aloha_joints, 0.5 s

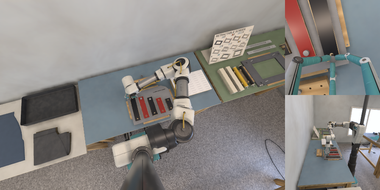R joints 87 31 -115 122 72 -69 50, 439 -46 66, 0 0 -100, 72 70 0, 12, tips 0 -12 198, 11 7 199, -10 6 198. Torso joints 499. Base. Camera 30 -23 1138, 34 -11 -93, -30 -95 0
[1.511, 0.548, -2.008, 2.123, 1.262, -1.209, 0.872, 0.07, 0.000, -0.012, 0.198, 0.011, 0.007, 0.199, -0.010, 0.006, 0.198, 0.499, 0.000, 0.000, 0.000]

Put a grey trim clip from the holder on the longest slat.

[1.478, 0.536, -2.040, 2.084, 1.222, -1.174, 0.867, 0.16, 0.000, 0.013, 0.188, -0.022, -0.013, 0.182, 0.022, -0.011, 0.181, 0.498, 0.000, 0.000, 0.000]
